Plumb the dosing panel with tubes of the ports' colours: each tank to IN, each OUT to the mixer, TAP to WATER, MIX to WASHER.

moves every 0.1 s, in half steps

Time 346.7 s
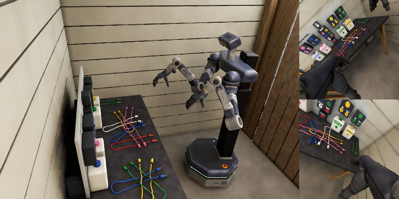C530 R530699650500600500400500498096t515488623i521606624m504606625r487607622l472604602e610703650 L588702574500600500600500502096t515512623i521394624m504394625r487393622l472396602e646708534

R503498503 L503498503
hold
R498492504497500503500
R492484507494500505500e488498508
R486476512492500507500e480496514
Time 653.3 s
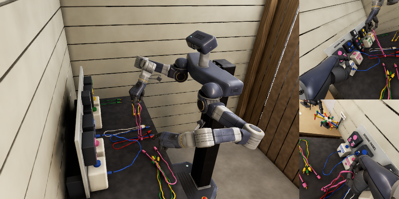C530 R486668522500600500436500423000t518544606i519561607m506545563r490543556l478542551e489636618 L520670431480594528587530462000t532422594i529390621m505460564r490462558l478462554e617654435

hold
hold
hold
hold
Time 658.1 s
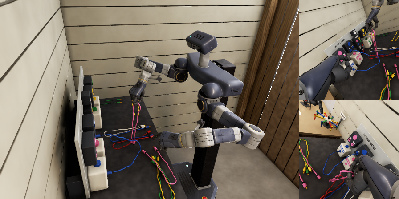C530 R486668522500600500436500423000t518544606i519561607m506545563r490543556l478542551e489636618 L520670431480594528587530462000t532422594i529390621m505460564r490462558l478462554e618654435

hold
hold
hold
hold
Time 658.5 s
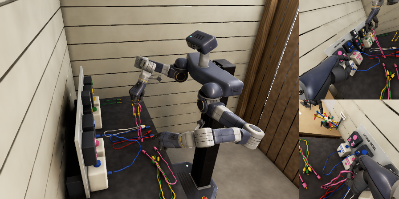C530 R486668522500600500436500423000t518544606i519561607m506545563r490543556l478542551e489636618 L520670431480594528587530462000t532422594i529390621m505460564r490462558l478462554e618654435

hold
hold
hold
hold
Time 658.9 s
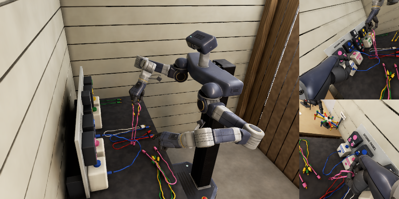C530 R486668522500600500436500423000t518544606i519561607m506545563r490543556l478542551e489636618 L520670431480594528587530462000t532422594i529390621m505460564r490462558l478462554e618654435

hold
hold
hold
hold
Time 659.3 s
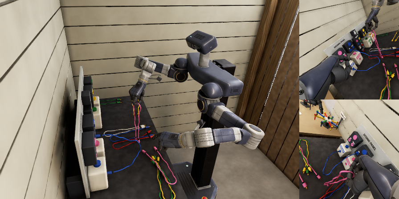C530 R486668522500600500436500423000t518544606i519561607m506545563r490543556l478542551e489636618 L520670431480594528587530462000t532422594i529390621m505460564r490462558l478462554e618654435

hold
hold
hold
hold
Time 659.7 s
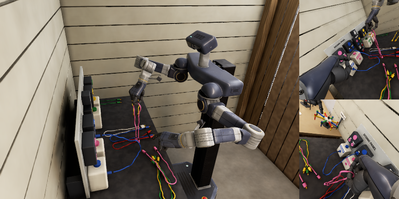C530 R486668522500600500436500423000t518544606i519561607m506545563r490543556l478542551e489636618 L520670431480594528587530462000t532422594i529390621m505460564r490462558l478462554e618654435

hold
hold
hold
hold
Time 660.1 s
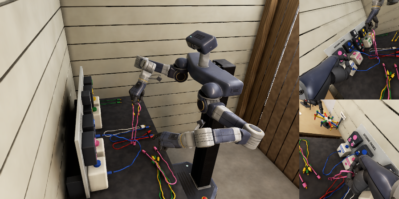C530 R486668522500600500436500423000t518544606i519561607m506545563r490543556l478542551e489636618 L520670431480594528587530462000t532422594i529390621m505460564r490462558l478462554e618654435

hold
hold
hold
hold
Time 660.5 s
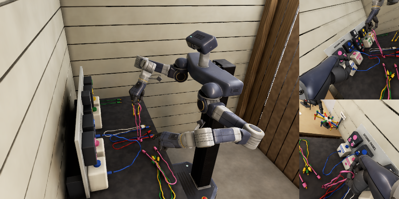C530 R486668522500600500436500423000t518544606i519561607m506545563r490543556l478542551e489636618 L520670431480594528587530462000t532422594i529390621m505460564r490462558l478462554e618654435

hold
hold
hold
hold
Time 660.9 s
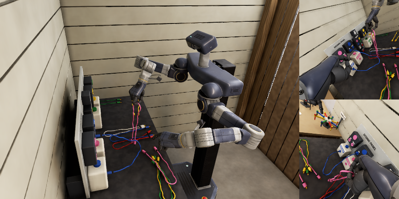C530 R486668522500600500436500423000t518544606i519561607m506545563r490543556l478542551e489636618 L520670431480594528587530462000t532422594i529390621m505460564r490462558l478462554e618654435

hold
hold
hold
hold
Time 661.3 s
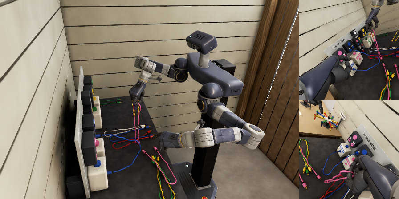C530 R486668522500600500436500423000t518544606i519561607m506545563r490543556l478542551e489636618 L520670431480594528587530462000t532422594i529390621m505460564r490462558l478462554e618654435

hold
hold
hold
hold
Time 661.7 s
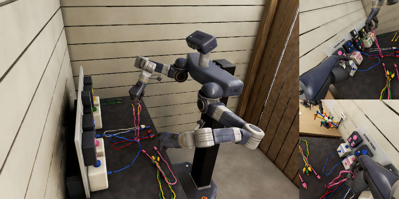C530 R486668522500600500436500423000t518544606i519561607m506545563r490543556l478542551e489636618 L520670431480594528587530462000t532422594i529390621m505460564r490462558l478462554e618654435

hold
hold
hold
hold
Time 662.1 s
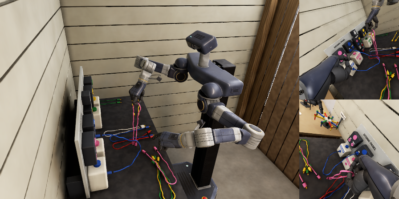C530 R486668522500600500436500423000t518544606i519561607m506545563r490543556l478542551e489636618 L520670431480594528587530462000t532422594i529390621m505460564r490462558l478462554e618654435

hold
hold
hold
hold
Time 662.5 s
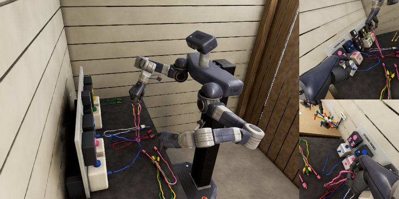C530 R486668522500600500436500423000t518544606i519561607m506545563r490543556l478542551e489636618 L520670431480594528587530462000t532422594i529390621m505460564r490462558l478462554e618654435

hold
hold
hold
hold
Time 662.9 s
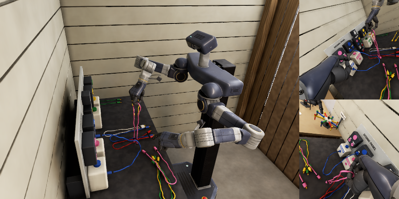C530 R486668522500600500436500423000t518544606i519561607m506545563r490543556l478542551e489636618 L520670431480594528587530462000t532422594i529390621m505460564r490462558l478462554e618654435

hold
hold
hold
hold
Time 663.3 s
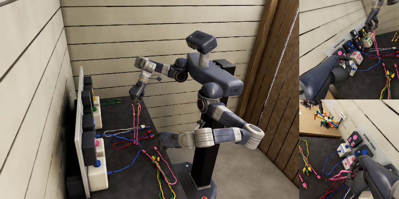C530 R486668522500600500436500423000t518544606i519561607m506545563r490543556l478542551e489636618 L520670431480594528587530462000t532422594i529390621m505460564r490462558l478462554e618654435

hold
hold
hold
hold
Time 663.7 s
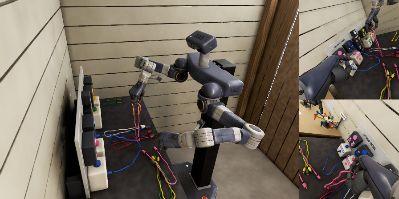C530 R486668522500600500436500423000t518544606i519561607m506545563r490543556l478542551e489636618 L520670431480594528587530462000t532422594i529390621m505460564r490462558l478462554e618654435

hold
hold
hold
hold
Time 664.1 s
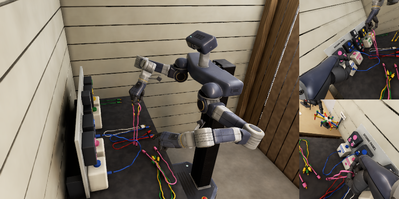C530 R486668522500600500436500423000t518544606i519561607m506545563r490543556l478542551e489636618 L520670431480594528587530462000t532422594i529390621m505460564r490462558l478462554e618654435

hold
hold
hold
hold
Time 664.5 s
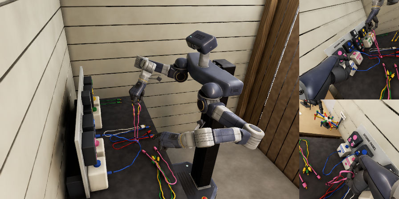C530 R486668522500600500436500423000t518544606i519561607m506545563r490543556l478542551e489636618 L520670431480594528587530462000t532422594i529390621m505460564r490462558l478462554e618654435

hold
hold
hold
hold
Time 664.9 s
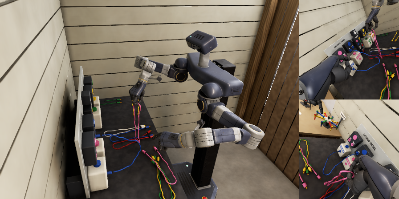C530 R486668522500600500436500423000t518544606i519561607m506545563r490543556l478542551e489636618 L520670431480594528587530462000t532422594i529390621m505460564r490462558l478462554e618654435

hold
hold
hold
hold
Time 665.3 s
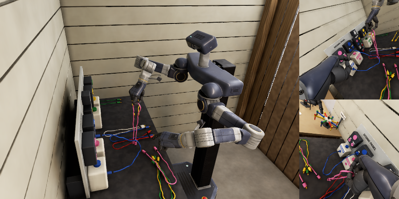C530 R486668522500600500436500423000t518544606i519561607m506545563r490543556l478542551e489636618 L520670431480594528587530462000t532422594i529390621m505460564r490462558l478462554e618654435

hold
hold
hold
hold
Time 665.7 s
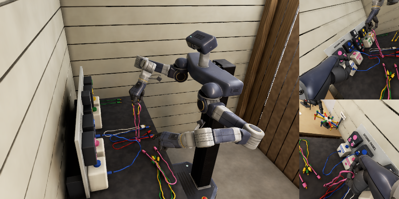C530 R486668522500600500436500423000t518544606i519561607m506545563r490543556l478542551e489636618 L520670431480594528587530462000t532422594i529390621m505460564r490462558l478462554e618654435

hold
hold
hold
hold
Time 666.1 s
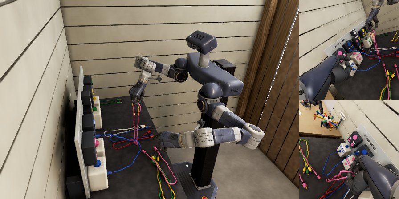C530 R486668522500600500436500423000t518544606i519561607m506545563r490543556l478542551e489636618 L520670431480594528587530462000t532422594i529390621m505460564r490462558l478462554e618654435

hold
hold
hold
hold
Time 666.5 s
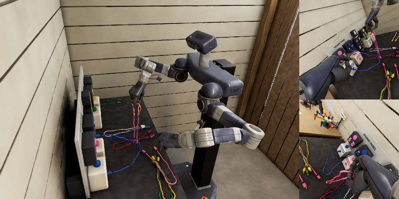C530 R486668522500600500436500423000t518544606i519561607m506545563r490543556l478542551e489636618 L520670431480594528587530462000t532422594i529390621m505460564r490462558l478462554e618654435

hold
hold
hold
hold
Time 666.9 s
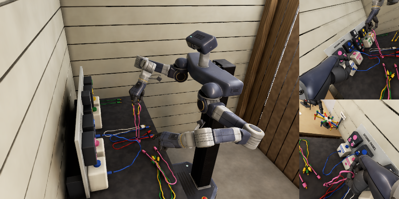C530 R486668522500600500436500423000t518544606i519561607m506545563r490543556l478542551e489636618 L520670431480594528587530462000t532422594i529390621m505460564r490462558l478462554e618654435

hold
hold
hold
hold
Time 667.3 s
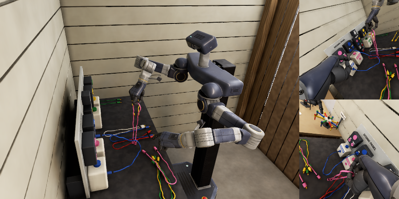C530 R486668522500600500436500423000t518544606i519561607m506545563r490543556l478542551e489636618 L520670431480594528587530462000t532422594i529390621m505460564r490462558l478462554e618654435

hold
hold
hold
hold
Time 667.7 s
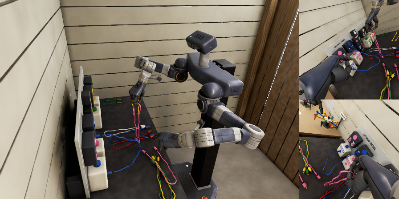C530 R486668522500600500436500423000t518544606i519561607m506545563r490543556l478542551e489636618 L520670431480594528587530462000t532422594i529390621m505460564r490462558l478462554e618654435

hold
hold
hold
hold
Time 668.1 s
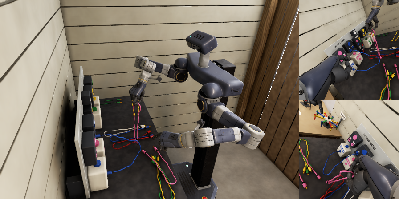C530 R486668522500600500436500423000t518544606i519561607m506545563r490543556l478542551e489636618 L520670431480594528587530462000t532422594i529390621m505460564r490462558l478462554e618654435

hold
hold
hold
hold
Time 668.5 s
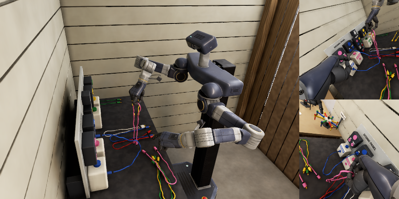C530 R486668522500600500436500423000t518544606i519561607m506545563r490543556l478542551e489636618 L520670431480594528587530462000t532422594i529390621m505460564r490462558l478462554e618654435

hold
hold
hold
hold
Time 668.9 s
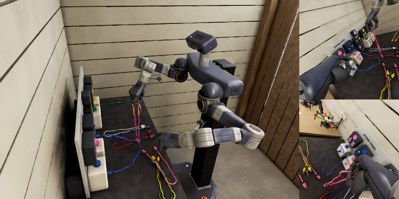C530 R486668522500600500436500423000t518544606i519561607m506545563r490543556l478542551e489636618 L520670431480594528587530462000t532422594i529390621m505460564r490462558l478462554e618654435

hold
hold
hold
hold
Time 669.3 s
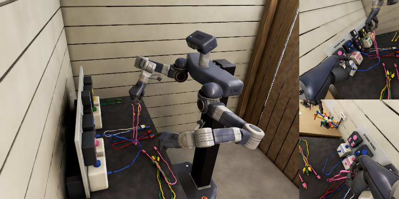C530 R486668522500600500436500423000t518544606i519561607m506545563r490543556l478542551e489636618 L520670431480594528587530462000t532422594i529390621m505460564r490462558l478462554e618654435

hold
hold
hold
hold
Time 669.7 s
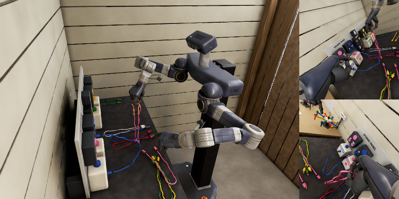C530 R486668522500600500436500423000t518544606i519561607m506545563r490543556l478542551e489636618 L520670431480594528587530462000t532422594i529390621m505460564r490462558l478462554e618654435

hold
hold
hold
hold
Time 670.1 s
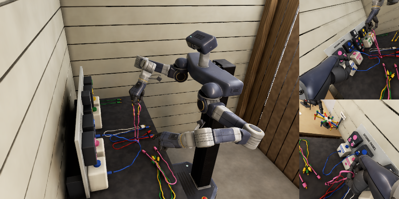C530 R486668522500600500436500423000t518544606i519561607m506545563r490543556l478542551e489636618 L520670431480594528587530462000t532422594i529390621m505460564r490462558l478462554e618654435

hold
hold
hold
hold
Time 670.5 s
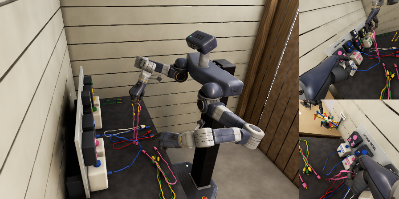C530 R486668522500600500436500423000t518544606i519561607m506545563r490543556l478542551e489636618 L520670431480594528587530462000t532422594i529390621m505460564r490462558l478462554e618654435

hold
hold
hold
hold
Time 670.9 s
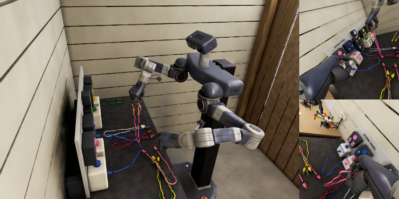C530 R486668522500600500436500423000t518544606i519561607m506545563r490543556l478542551e489636618 L520670431480594528587530462000t532422594i529390621m505460564r490462558l478462554e618654435

hold
hold
hold
hold
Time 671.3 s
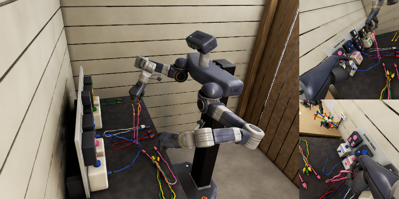C530 R486668522500600500436500423000t518544606i519561607m506545563r490543556l478542551e489636618 L520670431480594528587530462000t532422594i529390621m505460564r490462558l478462554e618654435

R503498503
R511498507500506500500
R523500512500512500500
R540500519500520500500
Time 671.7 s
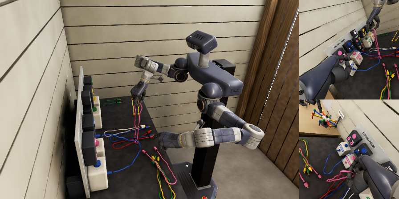C530 R489668523500600500432500427000t518544606i519561607m506545563r490543556l478542551e489635618 L520670431480594528587530462000t532422594i529390621m505460564r490462558l478462554e618654435

R552500524500530500500
R560500527500534500500e508462482
R564502529500536500500
R564502529500538500500e500482457
